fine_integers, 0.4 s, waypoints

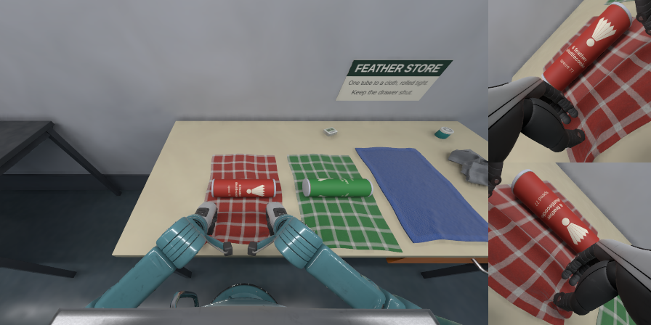R 337 -86 843, -1 0 -100, 100 0 -1, 25, tips 15 27 124, 21 67 126, 4 67 125. L 337 104 844, 0 0 -100, -100 0 0, 21, tips 15 -29 124, 21 -65 126, 4 -65 125. Base. Head 0 49. Camera 142 0 1372, 66 0 -75, 0 -100 0
33721,-8643,84345,-22204,-22169,61,2459,1524,2715,12434,2145,6663,12552,364,6685,12524,33727,10421,84355,22199,-22223,-75,2109,1464,-2879,12418,2127,-6502,12593,380,-6475,12536,0,0,0,22,8512

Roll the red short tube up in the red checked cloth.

33634,-8655,83303,-22198,-22176,54,3802,1502,1893,12431,2149,7410,12559,361,7397,12530,33633,10410,83326,22192,-22226,-76,3347,1493,-2198,12421,2111,-7056,12535,373,-7083,12537,1,0,0,27,8511
